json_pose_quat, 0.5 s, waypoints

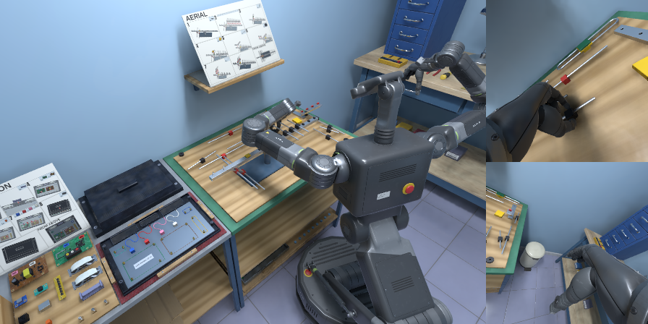R 359 -358 1125, 10 -1 -99, 99 -10 10, 96, tips 15 -12 123, 21 106 124, 4 106 125, -13 107 122, -28 104 102. L 640 182 834, 0 0 -100, -93 -38 0, 13, tips 15 -27 125, 15 -67 125, 7 -44 74, -10 -40 66, -21 -39 60. Base. Camera -572 654 1739, 73 -17 -66, -28 -96 -6
{"right": {"position": [0.359, -0.358, 1.125], "rotation": [0.038, 0.740, 0.671, 0.036], "gripper": 0.096, "thumb": [0.015, -0.012, 0.123], "index": [0.021, 0.106, 0.124], "middle": [0.004, 0.106, 0.125], "ring": [-0.013, 0.107, 0.122], "little": [-0.028, 0.104, 0.102]}, "left": {"position": [0.640, 0.182, 0.834], "rotation": [0.001, -0.830, 0.558, -0.001], "gripper": 0.013, "thumb": [0.015, -0.027, 0.125], "index": [0.015, -0.067, 0.125], "middle": [0.007, -0.044, 0.074], "ring": [-0.010, -0.040, 0.066], "little": [-0.021, -0.039, 0.060]}, "base": [0.000, 0.000, 0.000]}

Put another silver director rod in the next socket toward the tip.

{"left": {"position": [0.641, 0.182, 0.829], "gripper": 0.000, "thumb": [0.016, -0.035, 0.123], "index": [0.016, -0.059, 0.124], "middle": [0.007, -0.043, 0.074]}}
